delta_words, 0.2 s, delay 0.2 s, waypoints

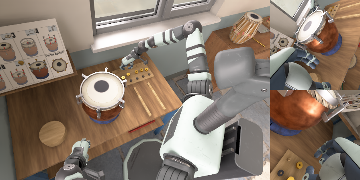R 49 834 704, 0 100 -1, -95 0 -30, 13, tips 14 21 91, 14 58 92, 5 36 62, -8 34 55. L -105 689 132, 3 100 0, 9 0 -100, 43, tips 13 -12 105, 20 -67 105, 5 -67 105, -8 -34 55. Base. Camera 1012, 11 83 54, 99 -13 0

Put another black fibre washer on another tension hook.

R right 4 down 97 away 13 tipaway 1 close 1t500500500i500500500m500500500r500500499 L near 1 tipaway 0 close 1t500500500i500500500m500499500r500500500 B500500500
